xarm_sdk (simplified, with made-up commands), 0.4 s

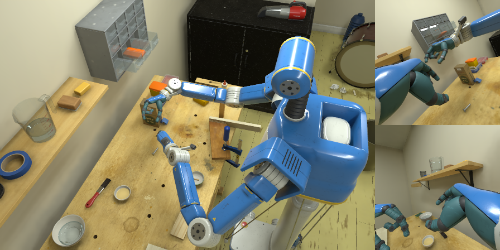R 674 -39 346, -17 87 -46, 81 39 43, 32, tips 15 14 124, 15 79 125, 6 44 74. L 583 26 287, 32 -46 -83, -77 39 -51, 28, tips 15 -17 124, 15 -77 126, 6 -44 75. Base. Camera 147 856 1436, 24 -62 -75, -94 -33 -2
right.set_servo_cartesian([674.4, -38.6, 345.6, 137.1, -50.7, 151.5])
right.set_gripper_position(285)
right.move_thumb(15.2, 14.1, 124.2)
right.move_index(15.3, 79.2, 125.4)
right.move_middle(6.2, 43.6, 74.0)
left.set_servo_cartesian([582.6, 25.7, 287.0, -148.3, -13.4, -125.1])
left.set_gripper_position(251)
left.move_thumb(14.9, -16.7, 124.4)
left.move_index(15.3, -76.5, 125.6)
left.move_middle(6.4, -43.7, 74.6)
base.move(0.0, 0.0, 0.0)

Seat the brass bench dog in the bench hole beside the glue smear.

right.set_servo_cartesian([658.0, -50.4, 291.2, 147.5, -34.6, 146.6])
right.move_thumb(15.2, 13.9, 124.2)
right.move_index(15.4, 78.8, 124.9)
right.move_middle(6.2, 43.6, 74.2)
left.set_servo_cartesian([541.8, 15.1, 234.7, -152.2, 2.0, -134.2])
left.set_gripper_position(252)
left.move_thumb(15.1, -16.6, 124.4)
left.move_index(15.3, -76.6, 125.6)
left.move_middle(6.4, -43.6, 74.7)
base.move(0.0, 0.3, 0.0)
